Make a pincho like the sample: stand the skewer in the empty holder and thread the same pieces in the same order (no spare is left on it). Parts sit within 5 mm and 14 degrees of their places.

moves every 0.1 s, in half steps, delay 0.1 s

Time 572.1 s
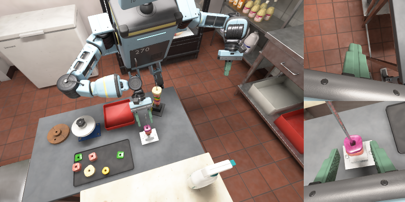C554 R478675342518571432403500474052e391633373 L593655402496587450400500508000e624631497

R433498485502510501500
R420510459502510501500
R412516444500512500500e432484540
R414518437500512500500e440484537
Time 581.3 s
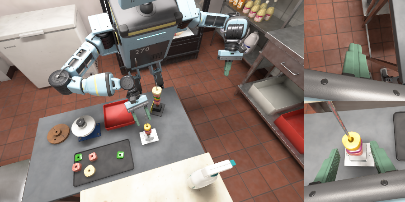C554 R475671342530571436410500457054e380628378 L593655402496587450400500508000e624630497

R416528473500522500500e448498535
R414536456500524500500
R421536441500524500500
R434538430500526500500
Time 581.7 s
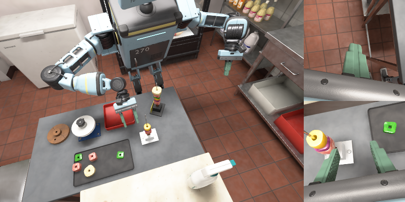C554 R457677335520571432404500472054e370629385 L593655402496587450400500508000e624630497

R447536419500526500500
R458536412500524500500
R467542415500522500500
R476552429500518500500e530516480
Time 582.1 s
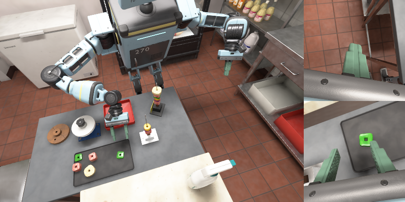C554 R446685318507571429400500491054e373632384 L593655402496587450400500508000e624630497

R485554450500514500500
R493548475
R499536493
hold
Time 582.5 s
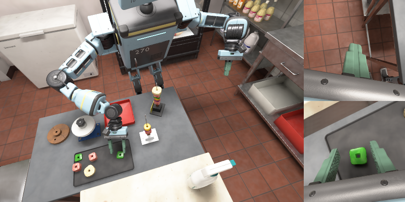C554 R442696309501571429400500499054e377636381 L593655402496587450400500508000e624630497

hold
hold
R498520495500506500500
R499538490500512500500
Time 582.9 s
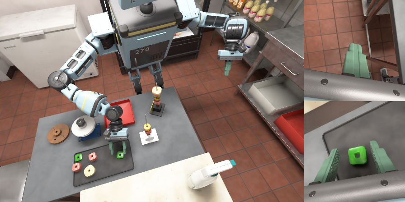C554 R443697308501571429400500499054e378637381 L593655402496587450400500508000e624630497

R500540491
R502530497
R500518500
hold
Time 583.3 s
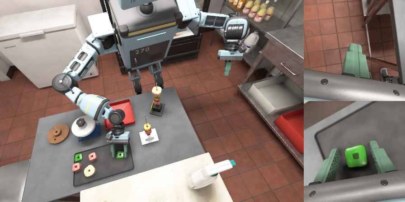C554 R443705307497571429400500504054e380640380 L593655402496587450400500508000e624630497

hold
R501500503500500500479
hold
R500500500
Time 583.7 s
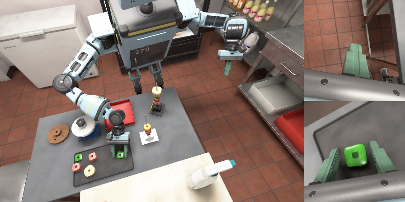C554 R443705307497571429400500504043e380640380 L593655402496587450400500508000e624630497

hold
hold
hold
R500476500
R500450500e492472498
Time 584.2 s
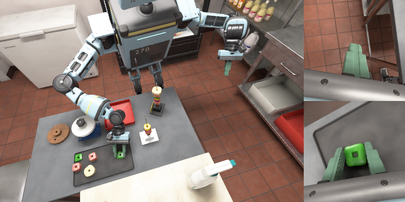C554 R443705307497571429400500504036e380640380 L593655402496587450400500508000e624631497

R503424504
R508410509502496501500
R519406522502492501500
R530410533500488500500
